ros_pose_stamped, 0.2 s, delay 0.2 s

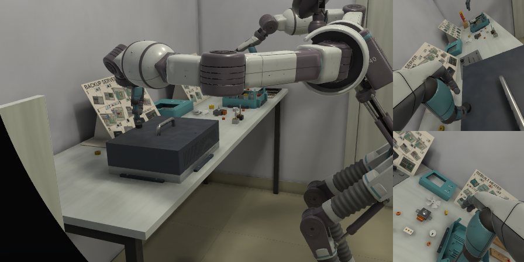R 581 -461 1015, 0 -1 -100, 100 0 0, 119, tips 21 -28 143, 30 144 145, 6 145 145. L 765 355 956, 2 -6 -100, -34 94 -6, 20, tips 21 -30 153, 23 -87 155, 9 -54 93. Base. Camera -31 1636 1325, 38 -88 -29, -92 -39 -4
right_pose: {position: {x: 0.5814, y: -0.4614, z: 1.0151}, orientation: {x: 0.708, y: 0.707, z: -0.002, w: 0.002}}
right_gripper: {position: 0.1190}
right_thumb: {thumb_x: 0.0214, thumb_y: -0.0283, thumb_z: 0.1431}
right_index: {index_x: 0.0305, index_y: 0.1439, index_z: 0.1448}
right_middle: {middle_x: 0.0062, middle_y: 0.1448, middle_z: 0.1451}
left_pose: {position: {x: 0.7652, y: 0.3552, z: 0.9560}, orientation: {x: -0.172, y: 0.985, z: -0.030, w: 0.004}}
left_gripper: {position: 0.0199}
left_thumb: {thumb_x: 0.0213, thumb_y: -0.0299, thumb_z: 0.1531}
left_index: {index_x: 0.0226, index_y: -0.0866, index_z: 0.1553}
left_middle: {middle_x: 0.0088, middle_y: -0.0538, middle_z: 0.0928}
base: {forward: 0.0000, left: 0.0000, turn_left: 0.000}

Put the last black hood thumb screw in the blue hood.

right_pose: {position: {x: 0.5814, y: -0.4636, z: 1.0139}, orientation: {x: 0.708, y: 0.707, z: -0.001, w: 0.001}}
right_thumb: {thumb_x: 0.0218, thumb_y: -0.0284, thumb_z: 0.1432}
right_middle: {middle_x: 0.0062, middle_y: 0.1442, middle_z: 0.1458}
left_pose: {position: {x: 0.7651, y: 0.3529, z: 0.9569}, orientation: {x: -0.172, y: 0.985, z: -0.029, w: 0.004}}
left_gripper: {position: 0.0200}
left_thumb: {thumb_x: 0.0214, thumb_y: -0.0292, thumb_z: 0.1531}
left_index: {index_x: 0.0228, index_y: -0.0869, index_z: 0.1551}
left_middle: {middle_x: 0.0088, middle_y: -0.0538, middle_z: 0.0930}
base: {forward: 0.0015, left: -0.0383, turn_left: 0.000}
